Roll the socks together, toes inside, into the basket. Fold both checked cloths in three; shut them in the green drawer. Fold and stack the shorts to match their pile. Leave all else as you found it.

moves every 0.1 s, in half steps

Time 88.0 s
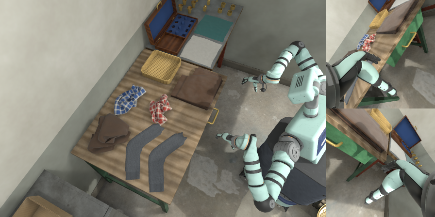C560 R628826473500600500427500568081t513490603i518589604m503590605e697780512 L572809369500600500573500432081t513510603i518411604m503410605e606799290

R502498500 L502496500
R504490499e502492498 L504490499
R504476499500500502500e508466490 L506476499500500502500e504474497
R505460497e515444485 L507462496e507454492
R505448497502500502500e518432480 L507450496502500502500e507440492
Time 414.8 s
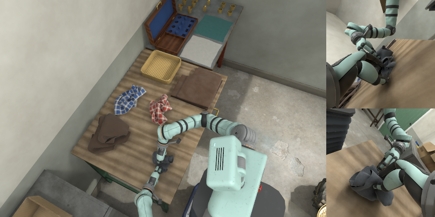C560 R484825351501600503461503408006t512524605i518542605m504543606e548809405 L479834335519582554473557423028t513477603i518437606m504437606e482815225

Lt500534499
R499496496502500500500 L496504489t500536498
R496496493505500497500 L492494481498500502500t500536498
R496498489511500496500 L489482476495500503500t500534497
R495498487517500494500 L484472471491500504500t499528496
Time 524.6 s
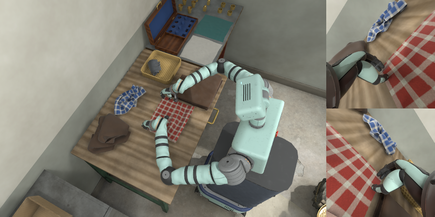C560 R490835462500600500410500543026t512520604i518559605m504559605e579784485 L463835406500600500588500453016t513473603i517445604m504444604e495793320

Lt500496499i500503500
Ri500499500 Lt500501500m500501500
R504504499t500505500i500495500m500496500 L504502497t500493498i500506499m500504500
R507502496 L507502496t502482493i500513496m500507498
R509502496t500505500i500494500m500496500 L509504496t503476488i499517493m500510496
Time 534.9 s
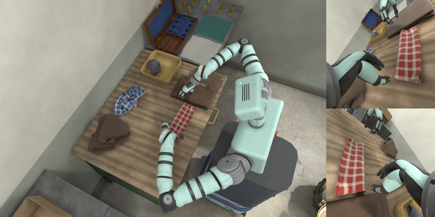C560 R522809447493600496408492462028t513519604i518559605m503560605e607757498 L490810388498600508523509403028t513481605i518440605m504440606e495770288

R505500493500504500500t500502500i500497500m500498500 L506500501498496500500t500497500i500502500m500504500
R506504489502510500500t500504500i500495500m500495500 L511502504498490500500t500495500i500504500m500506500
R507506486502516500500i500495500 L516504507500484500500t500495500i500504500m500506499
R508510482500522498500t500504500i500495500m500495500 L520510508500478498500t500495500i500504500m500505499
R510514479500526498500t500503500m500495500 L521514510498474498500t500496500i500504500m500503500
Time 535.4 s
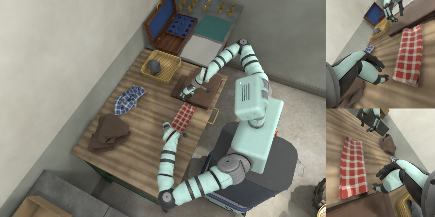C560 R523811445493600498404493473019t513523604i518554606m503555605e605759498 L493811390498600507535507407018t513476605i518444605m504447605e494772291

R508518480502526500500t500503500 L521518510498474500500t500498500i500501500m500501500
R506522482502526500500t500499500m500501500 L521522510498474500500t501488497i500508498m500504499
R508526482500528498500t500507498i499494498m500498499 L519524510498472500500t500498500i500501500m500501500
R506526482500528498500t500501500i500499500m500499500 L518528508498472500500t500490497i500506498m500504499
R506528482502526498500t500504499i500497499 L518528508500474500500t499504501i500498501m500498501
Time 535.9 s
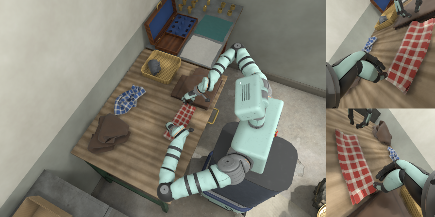C560 R524818440494600500400494499010t513528603i517549605m503551605e599766497 L498819393497600504558505419006t513469603i518450604m504450605e492778299

R506530482502526498500t501511497i500493498m500496499 L518530506500474498500
R503530485500528500500t500499501i500502500m500501500 L515532505498472498500
R503532487500526500500t500501500i499500500m500499500 L513536505498474500500t500503501m500499500
R504534489500522498500t499494502i500506502m500502501 L511538506498478500500
R502530491500518498500 L509530502500482498500
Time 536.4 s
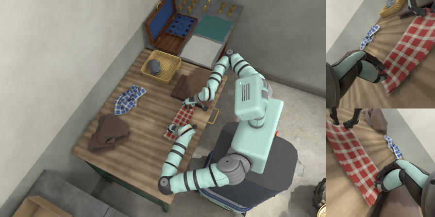C560 R525828436496600501403496523007t513530603i517549605m503550605e590775493 L501829394497600502576504435012t513473605i518448605m504448605e493787308

R503522493502514498500 L506522501500486498500
R503510495 L504512499
hold
hold
R502502500 L502500500
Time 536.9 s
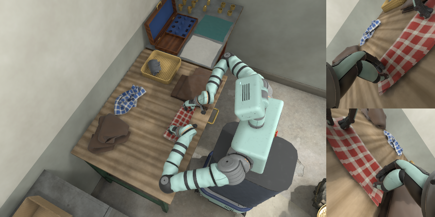C560 R526832436497600501404497529012t513527604i518552606m503551605e588778492 L502832395497600502580503440012t513473605i518448605m504448605e494789310

R502506500 L502504500
R502508498 L502506500
R502506498 L502504498
R502502498
L502498500
R502498500
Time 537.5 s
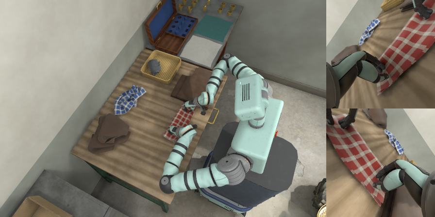C560 R526834436497600501404497529012t513527604i518552606m503551605e588780491 L502834395497600502580503440012t513473605i518448605m504448605e494791310

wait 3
L502498498
R502498498
R502500498 L502500500
hold
R502500500
hold
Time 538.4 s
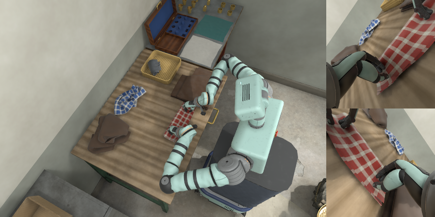C560 R526834436497600501404497529012t513527604i518552606m503551605e589780491 L502834395497600502580503440012t513473605i518448605m504448605e494791310

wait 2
Rt500493500i500506500m500506500 L504500497t500507500i500494500m500494500
R505498497t500486500i500511500m500512500 L505500495t500514499i500489500m500489500
R509498496t501478500i500516500m500514500 L507498494t500522499i500484500m500485500
R509500496t501472498i500517500m500517500 L509498494t501529498i500479500m500484500
R509500496t501471497i500516500m500520500 L509498494t501530497i500477499m500484500
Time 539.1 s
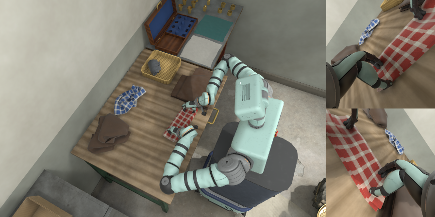C560 R527834435497600501404497529049t514507604i518569606m503568605e589780491 L503835394497600502580503440055t513497604i518429606m504431605e495791309

R509500496t500475496i500512499 L507498494t500515499i500481498
R508498498t500487498i500508499m500512499 L505500497t499499501i500487498
R506498499t499505501i500503499m500507499 L505500497t499492502i500497499
R505498497t499511503i500499500 L505498495i500501500
R507498496t499511502m500501500 L507498494i500504501
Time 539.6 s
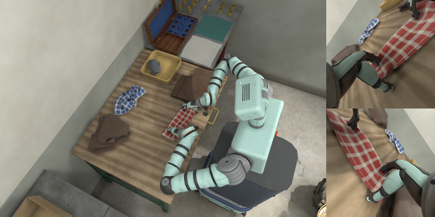C560 R529835435497600501404497529072t513497604i518578605m503583604e590781491 L504835393497600502580503440068t512500604i518416604m504422605e495792309

R507498496m500499500 L507500496i500505501
R507500496 L507500496i500506501
R507500496m500497501 L507498494
R508500498m500496501 L507498494
R508500498m500495501 L507500494
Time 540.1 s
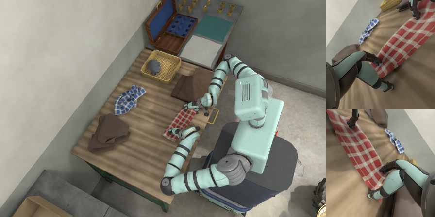C560 R530835434497600501404497529066t512501604i518578605m503582605e590781492 L505835392497600502580503440065t512499604i518422605m503421605e495792308

R507500496m500495501 L507500494m500502500
R507500496m500494500 L507498494
R507500496 L507500496
R508500498m500495500 L505500497
Rm500495501 L504498497m500503500
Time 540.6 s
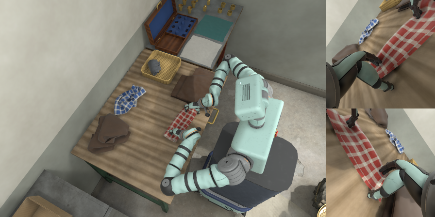C560 R532835434497600502404496529064t513501604i518577605m503578605e591782492 L507835391497600502580504440065t512499604i518422605m504421605e495793308

hold
hold
Lm500502501
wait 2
R502484498t500505500i500496500m500495500 L502482500t500496500i500504500m500504500
R502466498498498498500t500507500i500494500 L502466500500504500500t500494500i500506500m500509500
R500454500498492500500m500495500 L500454500500508500500m500505500
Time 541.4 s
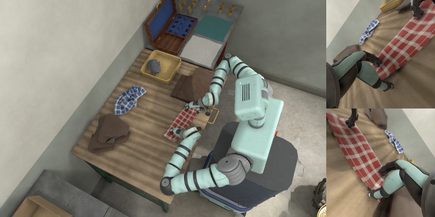C560 R532832434497600501404497529056t513505604i518574605m504573605e591779492 L507832391497600502579503439058t512496604i518426605m504427605e494791308

R500448500498488500500t500506500i500495500m500495500 L498448500500510500500t500495500i500506500m500505500
R497452505500482500500t500506500i500496500m500498499 L494452499500518500500t500495500i500505500m500503500
R493456506500474500500t501519498i500487499m500494499 L490456500502526500500t500499500i500501500m500501500
R491462508500472500500t500503500i500498500m500499500 L485462499502528500500t501490500i500506500m500504499
R490466512500472502500t500497500m500499500 L481466498500528500500t500498500i500501500m500501500
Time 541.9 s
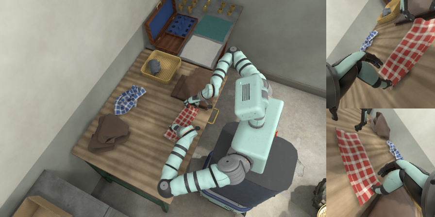C560 R530820435497600500400497509033t513519604i518563605m504567605e596769496 L504820391498600503566504425046t513490604i518432605m504432605e492781303

R489472515498472502500 L477470499500526502500t500493500i500505500m500503500
R487476517498474500500 L473474498502526502500t500502500i500499500m500499500
R486480519500474502500 L471482496502526500500t500502500
R484486520500476502500 L472488496500524500500
R487492517500482500500 L477492497500518500500
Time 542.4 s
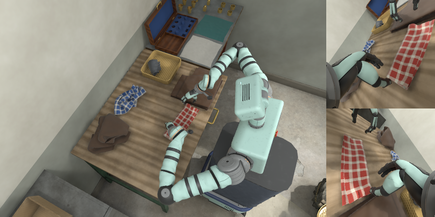C560 R526814440496600499401496484043t513512604i518567605m504568605e602763498 L497814390498600504545504411043t513488604i518433605m504432605e493776295

R490494512500486500500 L481494498502514500500i500499500
R495496507 L489496498
hold
hold
hold
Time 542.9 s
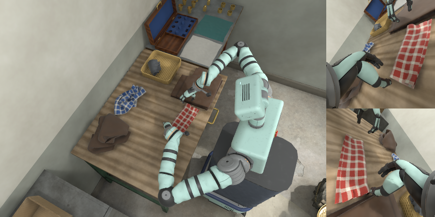C560 R524814442496600499403496478043t513512604i518567605m504568605e603763498 L494814390499600505540505408044t513489604i518433605m504432605e494775293

R493488504498500502500 L493488504500500502500t500495500i500505500m500505500
R480478510499500504500 L481478506502502502500
R469470517499500506500e491484498 L468468511505502503500t500495500i500505500m500505500
R459462519499500506500 L458462515507502503500t500496500i500505500m500505500
R452458522500500508500 L453458518509502502500t500496500i500505500m500505500
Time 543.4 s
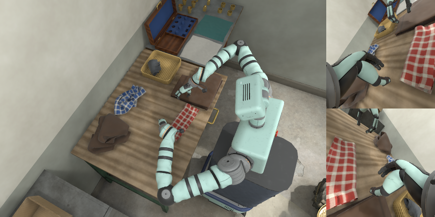C560 R516807446491600497403491478043t513512604i518567605m504568605e602759497 L485807393497600508538509408031t513483605i518439605m504439605e493773294

R448458525498500509500 L449458519507502505500t500496500i500505500m500505500
R446458526498500509500 L445458520507502505500t500496500i500505500m500505500
R444460526498500509500 L445462522509502502500t500496500i500505500m500505500
R444464526498502509500 L445462522509500504500t500495500i500505500m500505500
R444466524500502510500 L443464522509500504500t500495500i500505500m500505500
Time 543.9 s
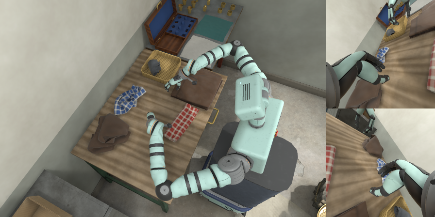C560 R501798453485599495404484478043t513512604i518567605m504568605e595758496 L471798399495599515536516408019t513478605i518446605m504446605e492770299

R442468525500502510500 L444468524509500504500t500495500i500505500m500505500
R440470525498502511500 L442472525509500504500t500495500i500505500m500505500
R439472523498502511500 L440472527509500506500t500495500i500505500m500505500
R439474523499504513500 L440472527509500506500t500495500i500506500m500505500
R441476521501504512500 L444476524509500504500t500495500i500506500m500505500
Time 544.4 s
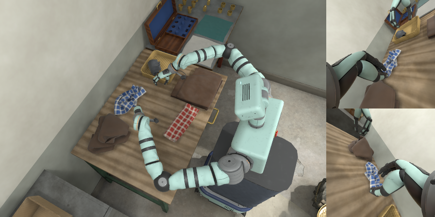C560 R481790460475597494405474481043t513512604i518567605m504568605e585759492 L452789407491597524535525410003t513470605i518454606m504454605e490770308

R445480520500504510500 L450480523509498504500t500495500m500505500
R456484515500502508500 L459484519507498505500t500495500
R470488511499502506500 L470488514505500503500t500496498i500504498m500501499
R486492503 L487492507t501485494i499511495m500505497
Lt502482493i499512495m500506497
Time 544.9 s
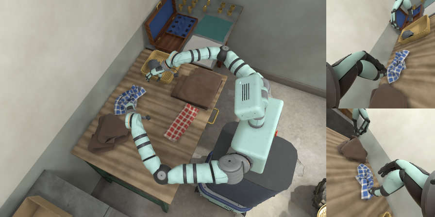C560 R472787463470595493406470482043t513512604i518567605m504568605e578761488 L443787412490595528535530411000t512464604i518459605m504459604e489770316

L502496500502498502500t501491497i499506498m500503499
Lt501498499i498502499m500500501
R502498500 Lt500501500i498500500
Lt500498499i499502499
Lm500501499
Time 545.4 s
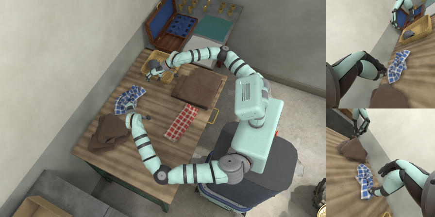C560 R472787463470595493406469482043t513512604i518567605m504568605e578761488 L443787412489595529535531412000t512465604i518458605m503459605e489770316

R502508498e492516500 L504506497e497514507
R500524500e488542502 L502524498e493534508
R498540500500500498500e487562507 L498542500500500498500e489552506
R498550500e488570509 L498552502e485562507
R500550500e490568510 L500550500e484562503
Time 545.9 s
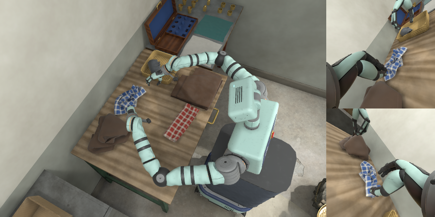C560 R471798464471596493406470482043t513512604i518567605m504568605e576773490 L442798412490595528536530411000t512465604i518458605m503459605e487781316

R502540500e490558512 L502538498e484552501
R504534497e488554513 L504532499e482548504
R504534499e488558513 L504534499e482552504
R504536499e488558513 L504536499e482554504
R502534498e488556511 L502534500e482550504
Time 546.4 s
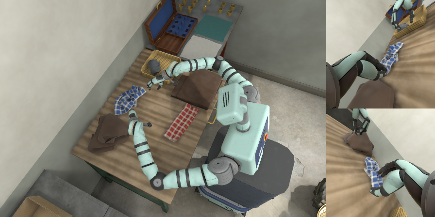C560 R471810464471595493406470482043t513512604i518567605m504568605e575788494 L442810412490595528535530411000t512465604i518458605m503459605e482795314

R502530498e486554511 L502530498e482546502
R505526497e486552513 L505526497e482546502
R505516497e486548513 L507516496e480542502
R506500499500500502500e488530509 L506500499500502502500e484524503
R505490497 L504490497
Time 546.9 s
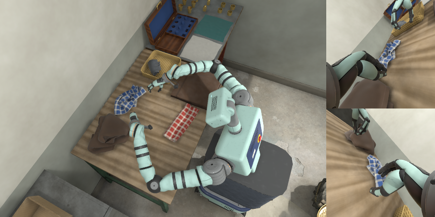C560 R472815464470595493406470482043t513512604i518567605m504568605e572801498 L443815412489595528535530411000t512465604i518458605m503459605e478806313

hold
hold
hold
R496504501
R488502501500504498500
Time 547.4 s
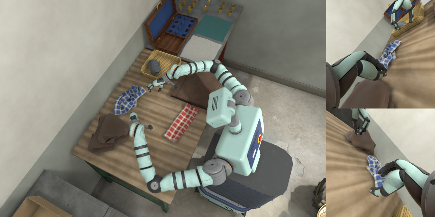C560 R471814463470595493406470483043t513512604i518567605m504568605e572800498 L443814411489595529535530411000t512465604i518458605m503459605e478805313

R479498498502510498500
R470498494502518498500
R460500494501522496500
R452504496501524496500
R448504497501528496500
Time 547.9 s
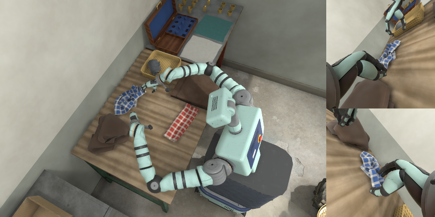C560 R460815463474597499403474501043t513512604i518567605m504568605e562799492 L443814411489595529535530411000t512465604i518458605m503459605e478805313

R448506497501528496500
R450506496501528496500
R451506498501528496500
R451510500501528494500
R451514502499528494500
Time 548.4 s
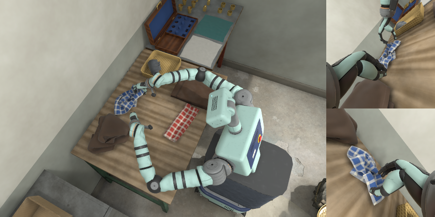C560 R446818463481598505406480526043t513512604i518567605m504568605e547796479 L443814411489595529535531411000t512465604i518458605m503459605e478805313

R453518502499528494500
R458518503499526494500
R464520502499522494500
R472518502499518496500
R482512502500514498500
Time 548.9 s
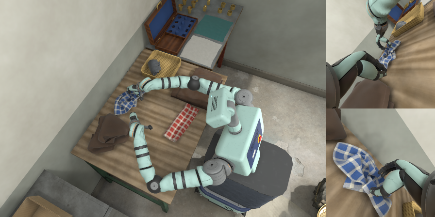C560 R435824463488599506412487546043t513512604i518567605m504568605e536794461 L443814411489595529535531411000t512465604i518458605m503459605e478805313

R494504499
R502500500
hold
hold
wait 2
R508498500
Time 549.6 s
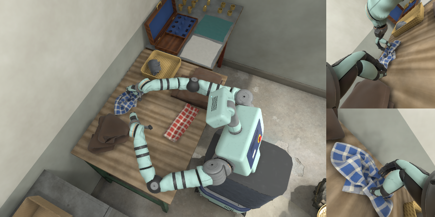C560 R434825464488599507413486547043t513512604i518567605m504568605e534793457 L443814411489595529535531411000t512465604i518458605m503459605e478805313

R510498500
hold
hold
R506498501500502500500
hold
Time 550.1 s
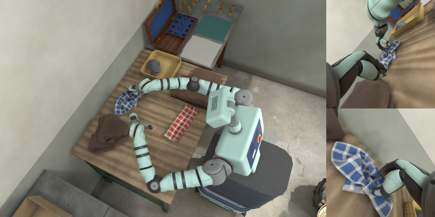C560 R435825464488599507413486548043t513512604i518567605m504568605e534794458 L443814411489595529535531411000t512465604i518458605m503459605e478805313

R508508498500500498500
R513528495497500495500
R513532495
R510516498
hold
